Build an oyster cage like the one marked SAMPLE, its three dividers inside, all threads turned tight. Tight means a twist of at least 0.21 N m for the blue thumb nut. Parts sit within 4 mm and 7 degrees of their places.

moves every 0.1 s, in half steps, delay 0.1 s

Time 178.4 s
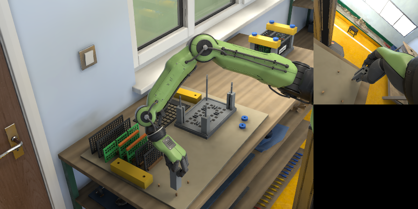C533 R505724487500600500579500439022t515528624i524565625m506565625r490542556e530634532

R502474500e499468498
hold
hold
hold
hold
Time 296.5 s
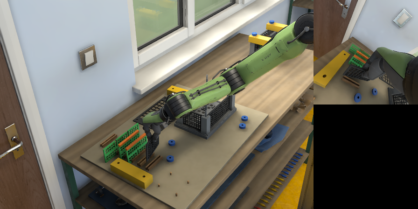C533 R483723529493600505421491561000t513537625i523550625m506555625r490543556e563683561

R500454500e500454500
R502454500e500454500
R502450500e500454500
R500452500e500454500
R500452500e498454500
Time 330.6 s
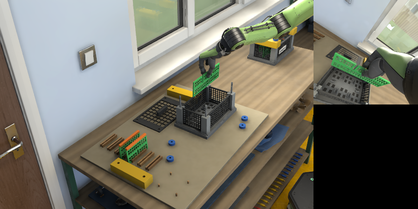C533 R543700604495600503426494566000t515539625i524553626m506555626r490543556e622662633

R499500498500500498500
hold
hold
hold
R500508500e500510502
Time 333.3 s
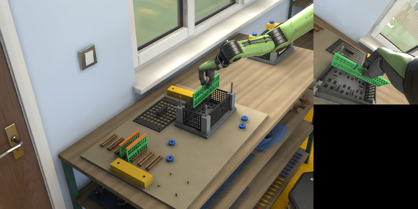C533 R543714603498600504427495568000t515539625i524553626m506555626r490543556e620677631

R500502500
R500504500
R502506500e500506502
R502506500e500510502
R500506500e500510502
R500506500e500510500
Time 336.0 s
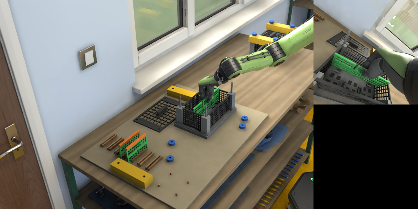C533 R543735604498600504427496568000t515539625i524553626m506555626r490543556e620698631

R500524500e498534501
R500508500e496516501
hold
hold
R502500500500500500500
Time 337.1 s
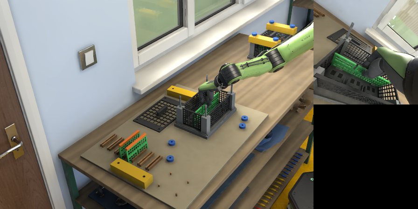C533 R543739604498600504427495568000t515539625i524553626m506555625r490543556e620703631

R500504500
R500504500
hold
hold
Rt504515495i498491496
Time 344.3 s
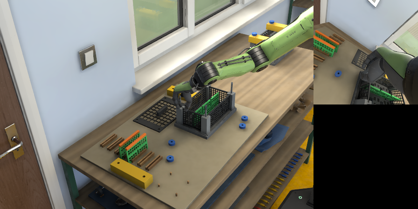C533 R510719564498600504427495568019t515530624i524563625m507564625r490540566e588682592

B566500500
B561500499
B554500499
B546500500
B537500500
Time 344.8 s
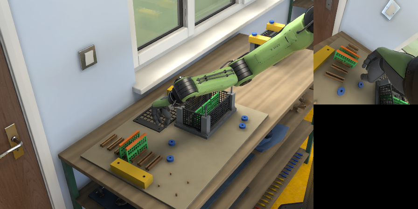C533 R491719541498600505427495568019t515530624i524563625m507564625r490540566e569682568

B526500500
B515500500
hold
hold
hold
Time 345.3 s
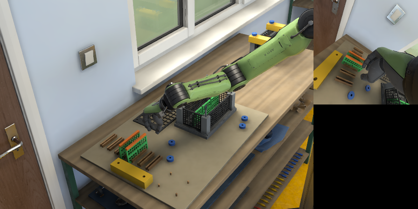C533 R486719535498600504427495568019t515530624i524563625m507564625r490540566e564682562

hold
hold
hold
hold
hold
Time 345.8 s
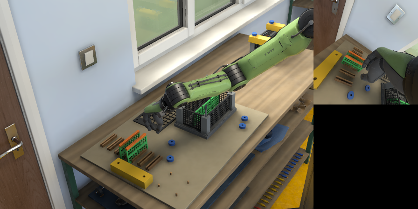C533 R486719535498600504427495568019t515530624i524563625m507564625r490540566e564682563

R481506512500498500500t500497500i500504500m500504500
R457514525502496500500
R435522540501494502500t500497500
R424526551501492502500
R425524556499492504500
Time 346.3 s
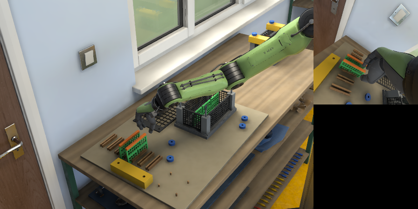C533 R474723543497600505424494565026t515526624i524567625m507568625r490540566e560678561

R434518552499492504500
R451514542499492506500
R466510531499494506500
R481504518
hold
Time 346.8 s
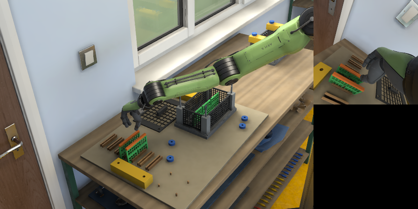C533 R462727553494600504421493561026t515526624i524567625m507568625r490540566e556672558

hold
hold
R502500500
R502510500e501512502
R500526500e500528500
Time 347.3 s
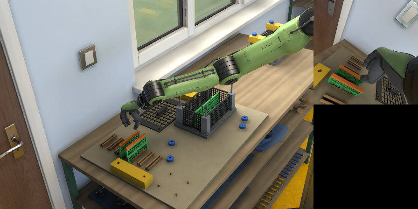C533 R462727553494600504421492561026t515526624i524567625m507568625r490540566e556673559

R500544500e500542498
R499552498e500546498
R500552498e500546498
R500542500e500544500
R500528500e500536502
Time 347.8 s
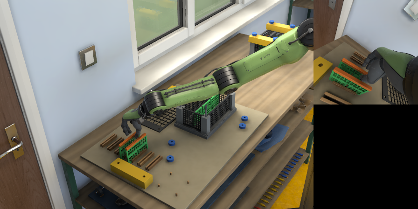C533 R462740553494600504421493561026t515526624i524567625m507568625r490540566e556685558

hold
hold
R502498500
hold
hold
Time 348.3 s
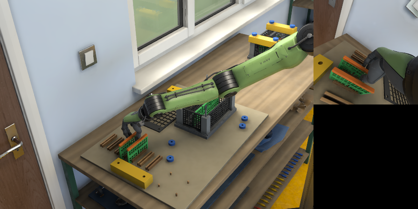C533 R462741553494600504421492561026t515526624i524567625m507568625r490540566e556687559

Rt500506500i500496500m500495500
hold
Ri500496500m500495500
Rt500504500i500496500m500495500
Rt500504500i500496500m500495500
Rt500504500i500496500m500495500
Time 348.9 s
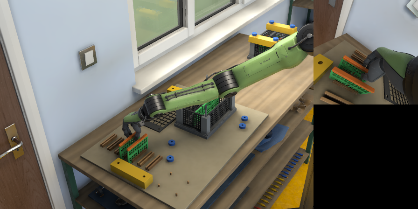C533 R462741553494600504421492561013t515533624i524562625m507560625r490540566e556687559

Rt500504500i500495500m500495500
Rt500504500i500495500m500495500
Rt500504500i499495500m500495500
Rt500499500i499495500m500499500
Rt500502499m499498499
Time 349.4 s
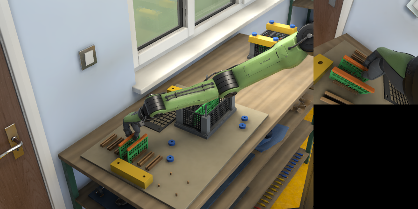C533 R462741553494600504421492561003t515537625i524555626m507554626r490540566e556687559

Rt500508498i499498499m499496498r500500499
Rt501515495i499497498m499494497r500500497
Rt502517494i499495497m500493496
Ri499494497r500500497
Rt501514495i499493497m499492496r500500497
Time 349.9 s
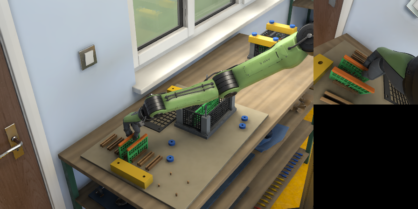C533 R462741553494600504421492561000t515539624i524555625m507554625r490540563e556687559

hold
Rr500500497
hold
R500498500r500501497
R500488500e500490500
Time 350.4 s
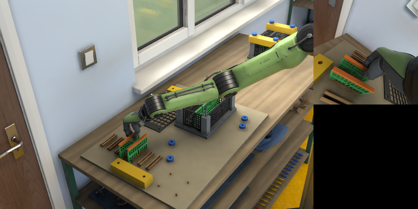C533 R462741553494600504421492561000t515539624i524554625m506554625r490540558e556687559

R500474500e500474500
R500458498r500501499e500460500
R502446499e500454502
R502440500e500452502
R501446502r500501499e500452502
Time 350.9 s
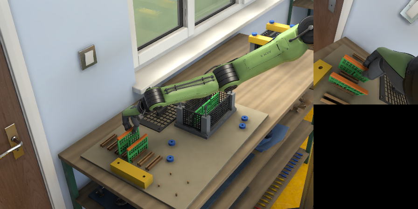C533 R462730553493600505421492561000t515539624i524554625m506554625r490542557e556677559

R502454500e500454500
R500456498e500454500
R500454500e500454500
R502454500e500454500
R502464500e500456498
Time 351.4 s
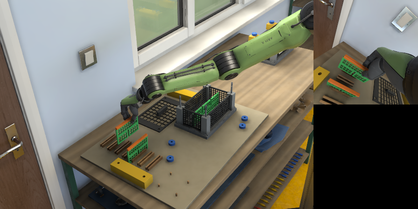C533 R462718553493600505421492561000t515539624i524554625m506554625r490543556e556665559

R502480500e500472498
hold
hold
hold
hold
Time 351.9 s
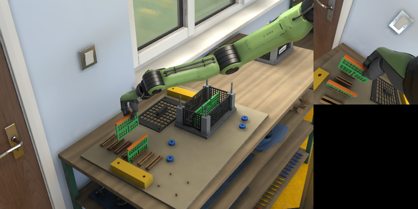C533 R462715553494600504421492561000t515539624i524554625m506554625r490543556e556661559

hold
B497500500
B488500500
B476500500
B464500500
B454500500
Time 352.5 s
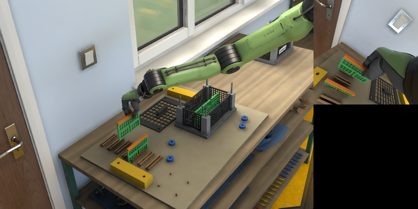C533 R466716557494600505421492561000t515539624i524554625m506554625r490543556e562661565

B446500500
B439500500
B434500499
B432500499
Rt500513495i498492497m500492497 B432500500
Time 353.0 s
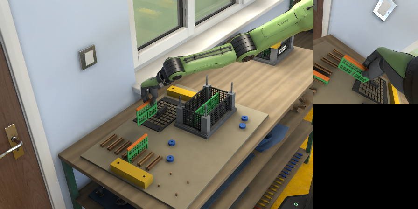C533 R486715582494600504421492561000t515539624i524554625m506554625r490543556e582661590

B435500500
B440500500
B447500500
B456500500
B467500500
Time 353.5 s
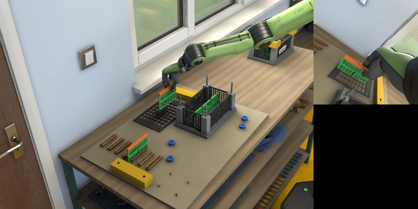C533 R506715606493600504421492561000t515538624i524554625m506554626r490543556e601661613

B478500499
B490500500
hold
hold
hold
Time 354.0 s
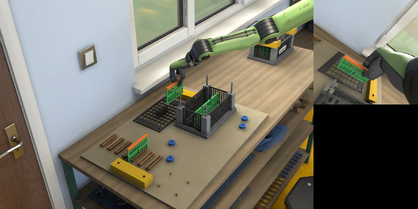C533 R511715612494600504421492561000t515538624i524554625m506554626r490543556e605661618

hold
hold
R502496500
R499488498e500488500
R499482498e500480500
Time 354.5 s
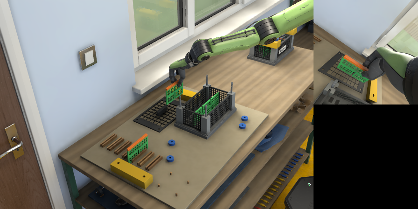C533 R511715612494600504421492561000t515538624i524554625m506554626r490543556e605661618

R500482500e500482500
hold
R502498500
hold
hold
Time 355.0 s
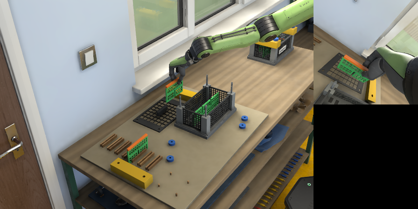C533 R511712612494600504421492561000t515538624i524554625m506554626r490543556e605658618

R490498522503494511500
R482496547507488522500
R476492574512476534500
R475484587515464541500
R484476576515452539500
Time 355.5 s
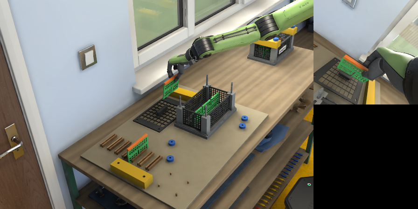C533 R506711623475596509417474550000t515538624i524553625m506554626r490543556e610660634

R497466555515444532500
R510460527513438522500
R520458503514434512500
R530462478514434501500
R537470459514436491500
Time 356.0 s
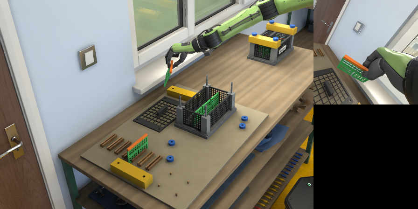C533 R506701632452588501412452498000t515538624i524553625m506554626r490543556e614642660

R545476443516438485500
R550482430515438479500
R556488421515440473500
R562494414516444469500
R561496418515452471500
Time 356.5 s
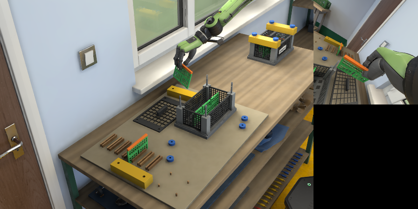C533 R520697615471595491422471445000t515538624i524553625m506554626r490543556e606616657

R557498427514458475500
R544498445511468480500
R532498460508478483500
R517498480
hold
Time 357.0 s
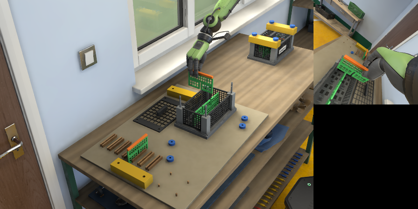C533 R532698600492600495439491422000t515538624i524553625m506554626r490543556e600605646

R501498502500500500500
R500498502
R500500500
R500510500e500512500
R500524500e500526500
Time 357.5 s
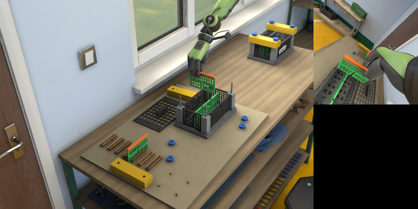C533 R533698600492600495439492421000t515538624i524553625m506554626r490543556e600606646

R500542500e500538500
R498552500e500546500
R498558500e500548500
R499552498e500546500
R499542498e500544498
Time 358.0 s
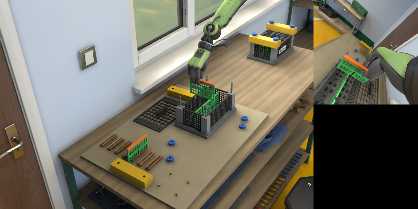C533 R533710600492600496438492422000t515538624i524553625m506554626r490543556e600618646

R497528497e500536498
hold
Ri498494498m500492496
hold
hold
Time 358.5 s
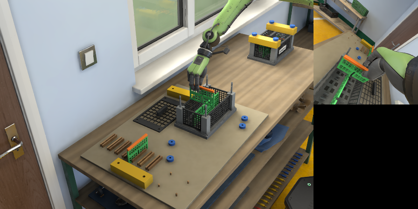C533 R532714600492600495439492421000t515538624i523554625m507553626r490543556e600622646

hold
hold
R501502502
R501500502498500500500
R502500500
R502500500
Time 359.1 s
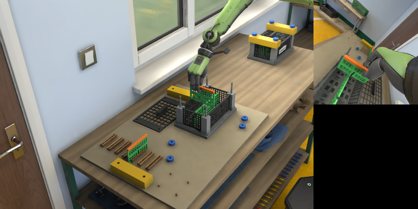C533 R533714600493600495439491422000t515538624i523554625m507553626r490543556e600623647

hold
hold
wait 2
R500502498
R500504498
R500506500
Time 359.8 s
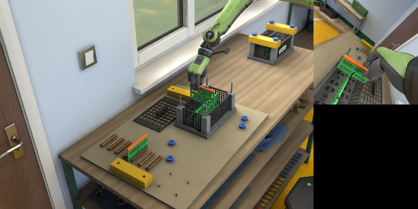C533 R533715600493600495439491422000t515538624i523554625m507553626r490543556e600623647

R500506500
R500508500
R500506500
R500506500
R502506499
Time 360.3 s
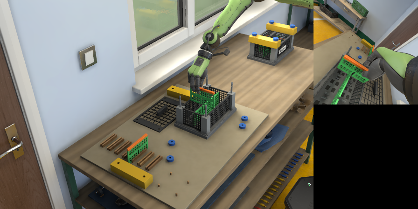C533 R533717600493600495439491422000t515538624i523554625m507553626r490543556e600625647

hold
R500500500
hold
R500500500
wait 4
R500502500t502514495m498492495
hold
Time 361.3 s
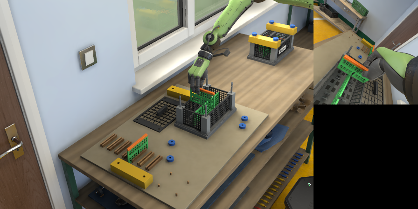C533 R533717600493600495439491422000t515538624i523554625m507553626r490543556e600626647

R500502500
R500502498
hold
R500504500
R500504500
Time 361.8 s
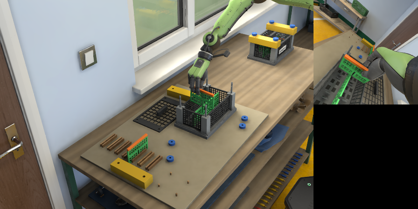C533 R533718600493600494439491422000t515538624i523554625m505553625r490543556e600627647

R500506500t501513495
R500506500
R500506500
R500506500
R500508500
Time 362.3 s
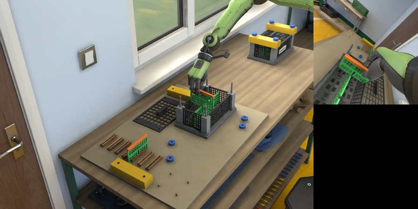C533 R533720600493600495439491422000t515538624i523554625m505553625r490543556e600628647

R500508500
R500506498e500508500
R500508498e500510500
R500510500t500514496m500493497e500512500
R500510500e500510500
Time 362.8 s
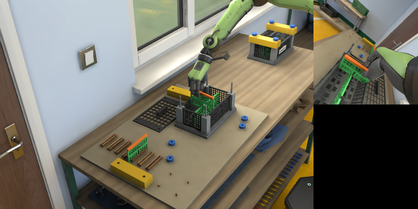C533 R533722600493600494439491422000t515538624i523554625m505553625r490543556e600631647

R500510500e500510500
R500510500e500510500
R500510500e500510500
R500510500e500510500
R500510498e500510500
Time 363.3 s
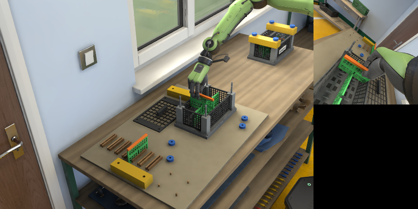C533 R533725600493600495439491422000t514538624i523554625m506554625r490543556e600633647

R500510498e500510500
R500510500e500512502
R500510500e501512502
R502510500e501512502
R502510500e500512500
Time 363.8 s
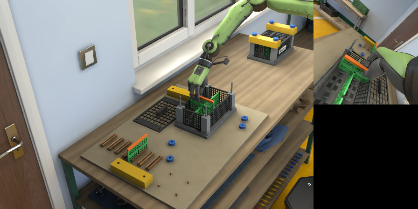C533 R533728600493600494439491422000t514538624i523554625m506554625r490543556e600636647

R500510500e500512500
R500512500e500512500
R500510498e500512500
R500510498e500510500
R500510500e500510500
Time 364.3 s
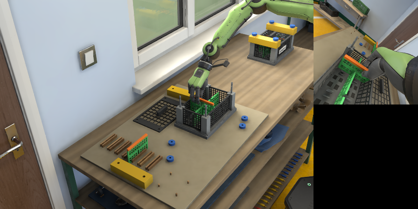C533 R533731600493600494439491422000t514538624i523554625m506554625r490543556e600639647

R500510500e500512500
R500510500e500510502
R500508500e500510500
R500508500e500508500
R500508500e500508500
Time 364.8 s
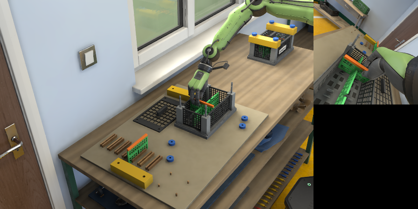C533 R533733600493600494439491422000t514538624i523554625m506554625r490543556e600642647

R502508500e500508500
R500508500e500508502
R500508500e500508500
R500506498
R500504498
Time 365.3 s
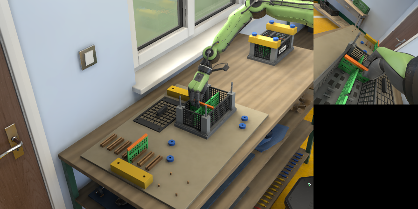C533 R533736600493600494439491422000t514538624i523554625m506554625r490543556e600644647

R502506500
R500506500
R500504500t499513495i499493497m500492496
R500504500
hold
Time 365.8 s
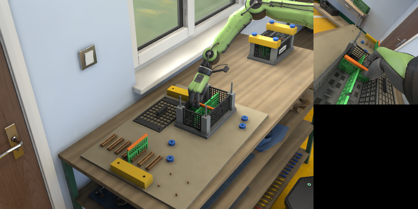C533 R533737600493600495439491422000t514538624i523554625m506554625r490543556e600645647

hold
R500502500
hold
hold
hold
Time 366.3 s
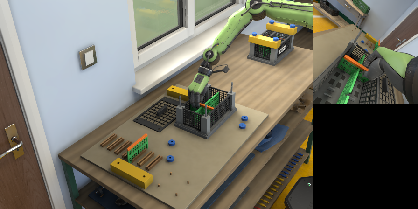C533 R533737600493600494439491422000t514538624i524553625m506554625r490543556e600645647

R500502498
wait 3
Rt500507498i499497499m500496498
Rt500501500i500499500m500499500
Rt500499500i500501500m500501500
Rt500498500i500503500m500503500
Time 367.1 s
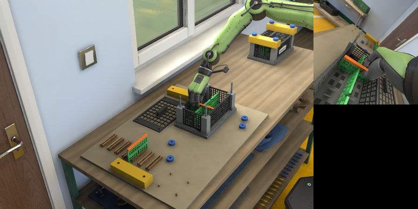C533 R533737600493600495439491422003t514537625i524554625m506554626r490543556e600646647

Rt500497500i500504500m500504500
Rt500493500i500507500m500509500r500499502
Rt501493500i500508500m500509500r500499505
Rr500497506
Rr500498506
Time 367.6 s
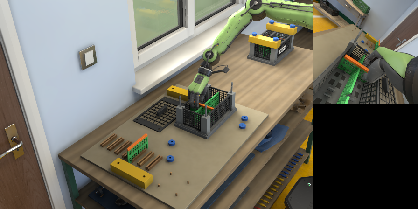C533 R533738600493600495439491422020t514529625i524563625m506565626r490541560e600646647

Rr500499505
Ri500501501
hold
Ri500501500r500500501
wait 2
R500496500
R500486500e501486502
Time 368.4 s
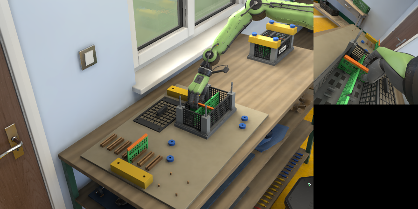C533 R533738600493600494439491422022t515529625i524566625m506566626r490540566e600646647

R502470500e501472502
R502454500e501458502
R502444500e500452500
R502440500e500452500
R502446499e500454500
